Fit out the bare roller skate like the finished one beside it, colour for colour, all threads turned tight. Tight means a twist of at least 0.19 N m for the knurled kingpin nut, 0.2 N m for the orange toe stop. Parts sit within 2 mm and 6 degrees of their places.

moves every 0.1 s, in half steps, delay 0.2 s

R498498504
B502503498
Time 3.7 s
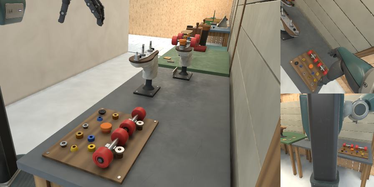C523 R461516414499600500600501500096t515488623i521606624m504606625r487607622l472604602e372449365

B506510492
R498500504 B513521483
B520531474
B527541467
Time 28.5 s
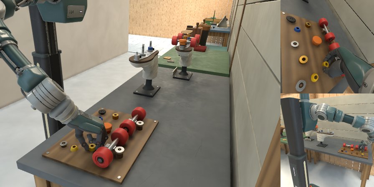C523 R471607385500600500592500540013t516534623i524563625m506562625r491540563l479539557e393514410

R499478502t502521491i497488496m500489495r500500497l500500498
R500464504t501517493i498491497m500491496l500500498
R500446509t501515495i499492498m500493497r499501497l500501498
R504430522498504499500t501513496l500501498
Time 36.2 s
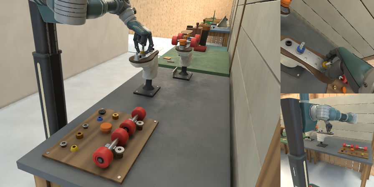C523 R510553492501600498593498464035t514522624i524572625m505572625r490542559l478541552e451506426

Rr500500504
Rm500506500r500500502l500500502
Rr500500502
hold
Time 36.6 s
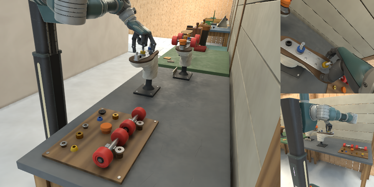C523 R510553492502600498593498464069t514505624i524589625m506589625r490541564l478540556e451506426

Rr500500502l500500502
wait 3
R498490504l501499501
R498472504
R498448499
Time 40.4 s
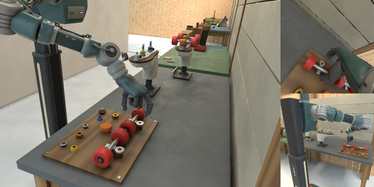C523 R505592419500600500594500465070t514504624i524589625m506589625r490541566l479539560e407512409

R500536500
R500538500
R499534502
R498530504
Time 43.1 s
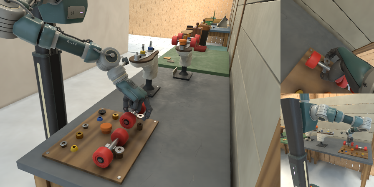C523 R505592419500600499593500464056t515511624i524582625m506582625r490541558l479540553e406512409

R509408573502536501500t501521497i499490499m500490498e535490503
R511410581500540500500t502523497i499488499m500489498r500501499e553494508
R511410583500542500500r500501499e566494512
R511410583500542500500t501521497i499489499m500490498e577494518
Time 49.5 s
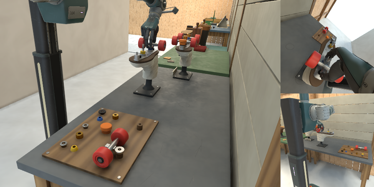C523 R521550521498600498464497407057t516510624i524583626m506582625r490543556l478542551e482484484

Rt500498500i500503500m500503500
Rt500495500i500506500m500506500r500500503l500498503
Rt499496500i500505500r500499504l500499503
Rr500497505l501498506
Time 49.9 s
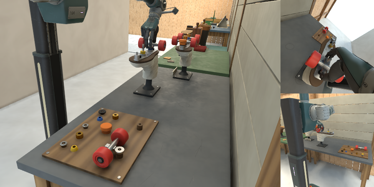C523 R521551521498600498464497407062t516508624i524585626m507585625r490543556l478542551e482484484

Rr500498506l501499503
Rr500500504
Rr500501503l500500502
Rr500500502
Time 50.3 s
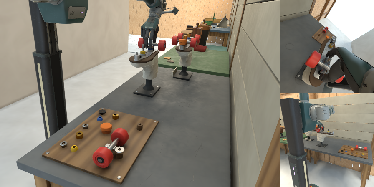C523 R521551521498600498464497407070t515504624i524589626m507589625r490540563l479540556e482484484

hold
R499490502r500499501l500500502
R499472502r500500501
R497448494498498499500e494460494
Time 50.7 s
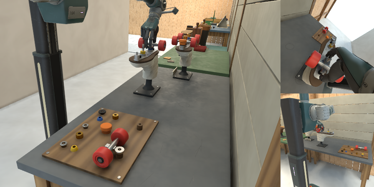C523 R521550521498600498464497407070t515504624i524589626m507589625r490540565l478540558e482484484

R492428480498494499500l501499501e488438480
R487428452500486500500e482434449
R481448420503474499500
R477472395503466499500e461440398
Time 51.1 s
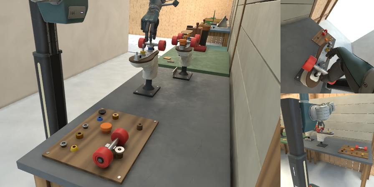C523 R520538517499600497468497405070t515504624i524589626m507589625r490540566l479539560e480473480

R475486385501464498500e447424404
R472490386500464500500e437424410
R473494388500464500500e433450404
R474498387500464500500e431476395
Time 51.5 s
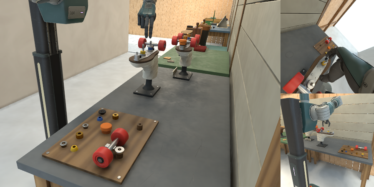C523 R515534495500600498492498400070t515504624i524589626m507589625r490540566l479539560e470460460

R477506386500464500500e427494394
R476512388500464500500e424508396
R477520390500464500500e418524398
R476528392500464500500e413530404
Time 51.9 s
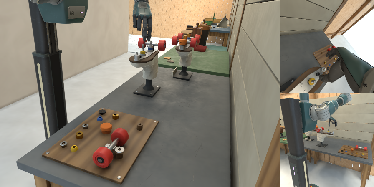C523 R510535471500600500517500402070t515504624i524589626m507589625r490540566l479539560e455457439

R477536395500466500500e410534414
R477544397498468499500e411536425
R478550400498468499500e409554429
R479556403498468499500e405574431
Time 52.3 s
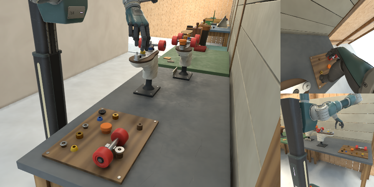C523 R505542450500600500541500409070t515504624i524589626m507589625r490540566l479539560e437463421

R479560403498468499500e402578441
R479562403498470499500e403578453
R478560405498470499500
R478560405498470499500
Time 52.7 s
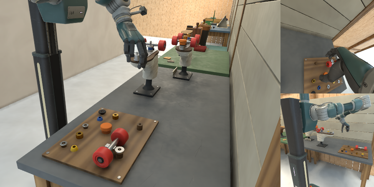C523 R501554430500600500560500420070t515504624i524589626m507589625r490540566l479539560e418478410

R478560405498468499500e420548485
R479560403501470498500
R479560403501470498500
R481560404498470499500
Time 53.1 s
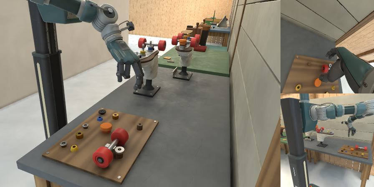C523 R496567410499600500576501435070t515504624i524589626m507589625r490540566l479539560e402488407

R480560406498468499500
R481560408498470499500
R481558413498470499500
R486552429498476499500
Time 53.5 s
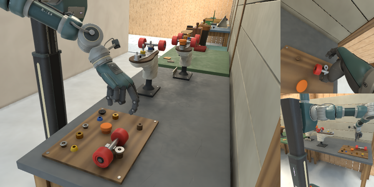C523 R492580391499600500588501453070t515504624i524589626m507589625r490540566l479539560e398491406

R490546450499484497500
R494540477498492499500
R497526494498496499500e508526502
R498512504e497524501
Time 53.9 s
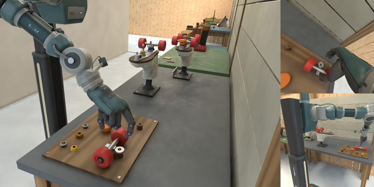C523 R490590379500600500593500464070t515504624i524589626m507589625r490540566l479539560e402494407

R495504504e500512500
hold
hold
hold
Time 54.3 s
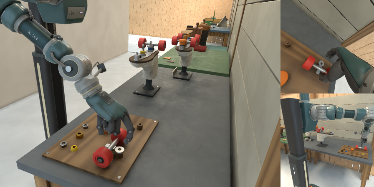C523 R490592379500600500594500465070t515504624i524589626m507589625r490540566l479539560e402496407

hold
hold
R499498506
R500496509
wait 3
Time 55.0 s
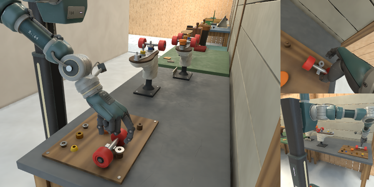C523 R490592379500600500594500465070t515504624i524589626m507589625r490540566l479539560e402496407

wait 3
R498512504
R498526504
R497538505e514526503
R497540505e514530503
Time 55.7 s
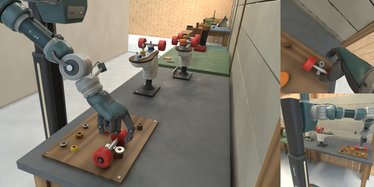C523 R490593379500600500593500464070t515504624i524589626m507589625r490540566l479539560e403497407

R497538505
R498530504
R500520504
R497514505
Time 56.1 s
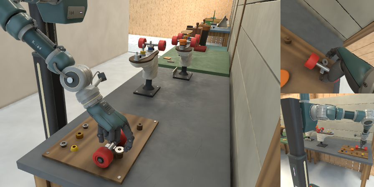C523 R490601379500600500594500465070t515504624i524589626m507589625r490540566l479539560e405502407

hold
hold
R499498506
hold
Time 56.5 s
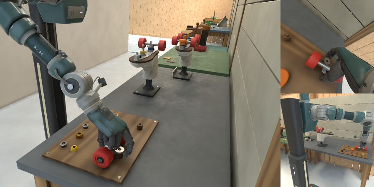C523 R490604379500600500594500465070t515504624i524589626m507589625r490540566l479539560e406503408

hold
Rt500505500i500496500m500495500
Ri500491500
Ri500496500m500495500
Rt500504500i500496500m500495500
Rt500504500i499500500m500496500
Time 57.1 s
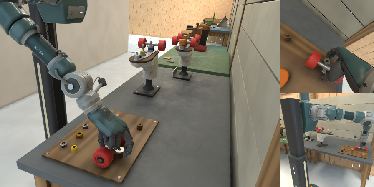C523 R490604379500600500594500465061t515508624i524584626m506585625r490540566l479539560e406503408

Rt500504500
Rt500508500i499496500m500496500
Rt501525496i499487498m500488497r500500497l500500498
Rt503541489i499479496m499480494
Rt503542488i499478496m499479494r500500497l501500497
R497494505t503538490i498479497r500500497l501501497
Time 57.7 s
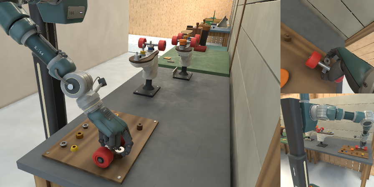C523 R490604379500600500594500465055t515512624i523582625m506582625r490540565l479539559e406503408

R497488505t502530494i498483498m500484497r500500497
R500482504t501522496i499488499m500488498r500500497l500500498
R499476506t501516498i499491500m501491499r500500497l500500498
R499464506t500512499i499493500m501493499l500500498
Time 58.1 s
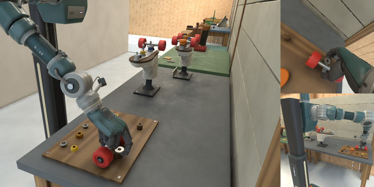C523 R490603379500600500594500465054t515512625i524582625m506581625r490540561l479540555e406502407

R497444505t500509499i499494499m501494499r500501497l500501498
R501426512500498500500t500507499i499496499m500495499l500501498
R500414521500494500500t500509499r499501499
R503412540500486500500t501515499i499494500m500493499r499502499l500501499
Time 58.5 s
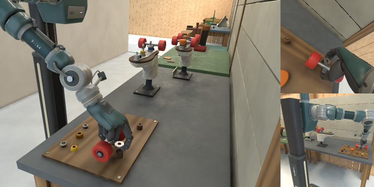C523 R490596379500600500593500464056t515510624i524581625m507581625r491541558l479540553e401499407

R508416566500476500500t501521498i499491500m500490498
R512420584500468500500t501523497i499489499m500489498
R514422589500464500500t501521497r500501499e482480500
R512424588500464500500t501520498i499490499l500501499e488480498
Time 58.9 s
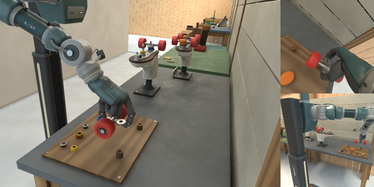C523 R491579388500600500597500476055t515511624i524582626m506581625r490543557l478541552e393494407

R512424588500464500500t501519498i499491499m500490498
R511424590499466502500t501517498i499492499m500491498
R512422588502466501500t501516498m500492498
R512422588502466501500i499493499
